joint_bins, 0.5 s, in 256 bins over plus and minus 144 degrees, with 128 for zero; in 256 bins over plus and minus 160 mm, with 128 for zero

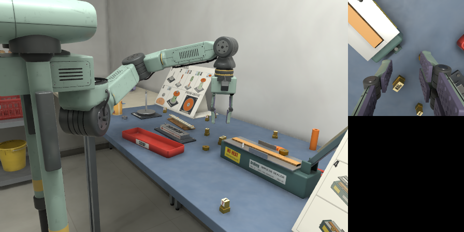R joints -44 107 73 103 69 102 67, 677 -90 992, 0 0 -100, -75 66 0, 39. Torso joints 618. Base. Camera 17 -745 1246, 55 79 -27, 82 -56 2

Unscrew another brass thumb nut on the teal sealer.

144 129 132 117 130 128 163 82 127 128 128 128
